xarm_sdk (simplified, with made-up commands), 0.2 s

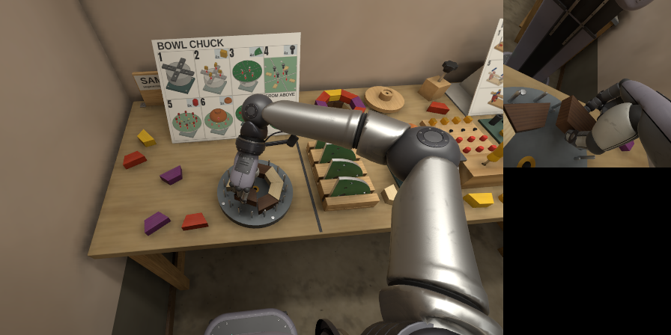R 406 -25 938, -1 1 -100, -90 44 2, 16, tips 13 18 104, 12 57 106, 6 38 53, -8 36 48. Base. Head -6 54. Camera 124 -8 1445, 58 -6 -81, -10 -100 0
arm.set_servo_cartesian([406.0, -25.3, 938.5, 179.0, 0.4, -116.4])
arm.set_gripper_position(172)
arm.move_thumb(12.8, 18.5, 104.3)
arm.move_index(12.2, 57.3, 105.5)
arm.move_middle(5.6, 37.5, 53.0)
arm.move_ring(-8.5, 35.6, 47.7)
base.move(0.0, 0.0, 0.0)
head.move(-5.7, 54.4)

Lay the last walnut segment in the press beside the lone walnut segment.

arm.set_servo_cartesian([404.8, -27.5, 935.7, 179.0, 0.4, -113.7])
arm.set_gripper_position(17)
arm.move_thumb(13.7, 36.5, 99.5)
arm.move_index(15.2, 40.2, 100.2)
arm.move_middle(5.6, 37.5, 52.9)
arm.move_ring(-8.4, 34.8, 48.3)
head.move(-5.6, 54.4)
